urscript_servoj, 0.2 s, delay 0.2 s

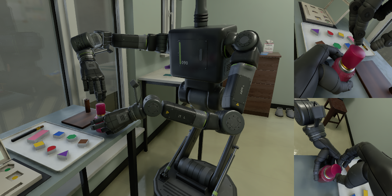R joints 103 42 -96 86 115 -57 -33, 547 -125 138, 0 0 -100, 31 95 0, 20, tips 15 29 124, 24 63 126, 7 64 126, -10 41 66, -21 39 59. L joints 35 5 -42 91 22 -40 76, 548 -131 34, 9 -89 -45, -99 -11 0, 48, tips 15 -15 125, 24 -78 125, 6 -78 125, -10 -40 66, -22 -39 60. Torso joints 229. Base. Camera 932 493 369, -69 -65 -32, -68 73 -2
servoj([1.7974, 0.7249, -1.6708, 1.5053, 1.9995, -0.9930, -0.5800]) # right
rq_move(202) # right
set_thumb([0.015, 0.029, 0.124]) # right
set_index([0.024, 0.063, 0.126]) # right
set_middle([0.007, 0.064, 0.126]) # right
set_ring([-0.010, 0.041, 0.066]) # right
set_little([-0.021, 0.039, 0.059]) # right
servoj([0.6174, 0.0930, -0.7399, 1.5952, 0.3837, -0.7065, 1.3196]) # left
rq_move(127) # left
set_thumb([0.015, -0.015, 0.125]) # left
set_index([0.024, -0.078, 0.125]) # left
set_middle([0.006, -0.078, 0.125]) # left
set_ring([-0.010, -0.040, 0.066]) # left
set_little([-0.022, -0.039, 0.060]) # left
set_torso([0.229])
set_base([0.000, 0.000, 0.0000])

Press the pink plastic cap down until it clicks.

servoj([1.7812, 0.7289, -1.6672, 1.5063, 2.0008, -0.9825, -0.5883]) # right
rq_move(239) # right
set_thumb([0.015, 0.037, 0.124]) # right
set_index([0.023, 0.056, 0.125]) # right
set_middle([0.006, 0.057, 0.125]) # right
set_little([-0.022, 0.039, 0.059]) # right
rq_move(128) # left
set_index([0.024, -0.077, 0.125]) # left
set_little([-0.021, -0.039, 0.060]) # left
set_base([0.000, 0.000, -0.0001])
